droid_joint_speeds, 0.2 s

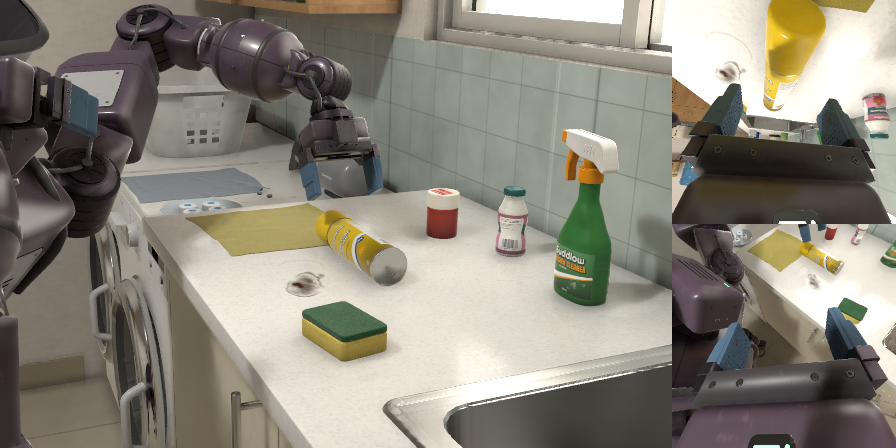R joints 113 44 3 140 -74 86 21, 457 -58 1188, -1 92 -40, 99 7 14, 94. L joints 97 141 -59 121 -43 57 -40, 578 463 1014, 34 -32 -89, 69 73 0, 93. Torso joints 50. Camera 1045 -734 1330, -36 89 -28, 93 38 1

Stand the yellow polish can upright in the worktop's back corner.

[0.00, 0.00, 0.00, 0.00, 0.00, 0.00, 0.00, 0.00, -0.04, -0.01, 0.07, 0.02, -0.02, 0.04, 0.05, 0.01, 0.000]
